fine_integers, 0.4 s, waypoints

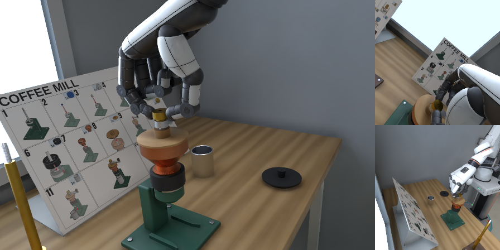R 565 257 1009, 1 0 -100, 99 13 1, 9, tips 22 44 155, 27 85 157, 9 63 99, -14 59 88, -31 58 79. Base. Camera 230 577 1168, 62 -70 -35, -77 -64 -8
56521,25656,100946,20629,23630,78,901,2192,4351,15469,2718,8489,15662,891,6275,9883,-1429,5905,8799,-3069,5760,7950,0,0,0

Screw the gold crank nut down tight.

56516,25747,100965,20634,23621,66,1589,2394,3909,15450,2637,9017,15631,890,6275,9808,-1434,5898,8805,-3019,5768,7958,-2,4,2
